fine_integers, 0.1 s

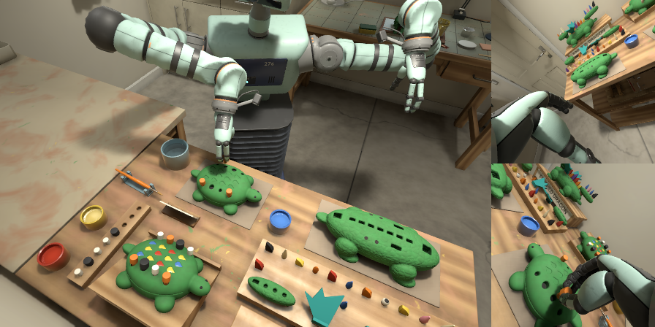R 497 -121 101, 5 -2 -100, 96 -26 5, 7, tips 13 28 104, 20 48 105, 5 48 105. L 410 359 206, 0 0 -100, -100 0 0, 81, tips 13 10 103, 18 -89 104, 3 -90 105. Base. Camera 1004 -112 632, -67 6 -74, 7 100 2
49721,-12083,10116,24555,18827,335,723,1325,2823,10401,1993,4777,10509,506,4836,10506,41045,35879,20648,22206,-22204,-22,8060,1277,1032,10332,1779,-8902,10426,344,-8950,10525,0,0,0

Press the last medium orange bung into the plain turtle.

49845,-12110,9437,24593,18861,174,0,1400,3982,10036,1862,4273,10283,527,4183,10214,41066,35878,20639,22201,-22200,-32,8060,1277,1032,10332,1779,-8902,10426,344,-8950,10525,3,8,1
